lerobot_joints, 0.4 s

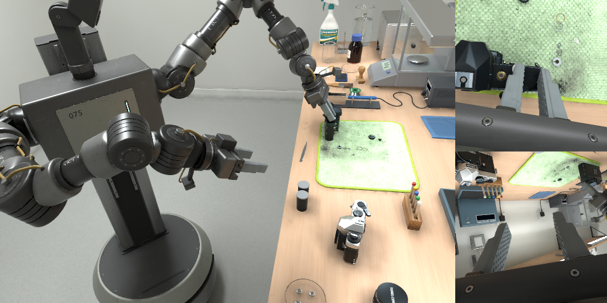R joints 92 -6 -64 68 -57 6 77, 550 248 248, 3 86 -51, -100 3 -1, 52. L joints 7 130 -49 116 -22 -5 -32, 339 705 102, 39 33 -86, 64 -77 0, 18. Torso joints 554. Camera 1049 -57 704, -73 35 -59, 50 86 -10
{"right_j1.pos": 91.9, "right_j2.pos": -6.4, "right_j3.pos": -64.1, "right_j4.pos": 67.9, "right_j5.pos": -57.1, "right_j6.pos": 6.0, "right_j7.pos": 76.9, "right_grip.pos": 48, "left_j1.pos": 7.1, "left_j2.pos": 130.3, "left_j3.pos": -49.3, "left_j4.pos": 116.1, "left_j5.pos": -21.9, "left_j6.pos": -4.9, "left_j7.pos": -32.4, "left_grip.pos": 16, "t1.pos": 553.6}

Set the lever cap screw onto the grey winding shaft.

{"right_j1.pos": 92.0, "right_j2.pos": -6.5, "right_j3.pos": -64.1, "right_j4.pos": 68.0, "right_j5.pos": -57.1, "right_j6.pos": 6.0, "right_j7.pos": 77.0, "right_grip.pos": 48, "left_j1.pos": 13.6, "left_j2.pos": 128.6, "left_j3.pos": -58.2, "left_j4.pos": 110.0, "left_j5.pos": -11.6, "left_j6.pos": 9.7, "left_j7.pos": -60.8, "left_grip.pos": 14, "t1.pos": 553.6}
